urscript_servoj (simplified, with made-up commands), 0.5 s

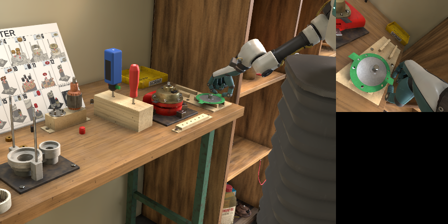R joints -42 60 95 7 -30 77, 276 -554 9, 0 0 -100, 85 -53 0, 11, tips 17 28 107, 18 66 108, 6 43 74, -10 40 66, -22 39 59. Torso joints 452. Base. Camera 351 975 557, 7 -92 -38, -99 -11 7
servoj([-0.7274, 1.0412, 1.6622, 0.1224, -0.5207, 1.3375])
rq_move(224)
set_thumb([0.017, 0.028, 0.107])
set_index([0.018, 0.066, 0.108])
set_middle([0.006, 0.043, 0.074])
set_ring([-0.010, 0.040, 0.066])
set_little([-0.022, 0.039, 0.059])
set_torso([0.452])
set_base([0.000, 0.000, 0.0000])

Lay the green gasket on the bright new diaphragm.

rq_move(245)
set_thumb([0.017, 0.032, 0.107])
set_index([0.018, 0.058, 0.108])
set_middle([0.006, 0.043, 0.075])
set_little([-0.021, 0.039, 0.059])
set_base([0.000, 0.000, 0.0003])
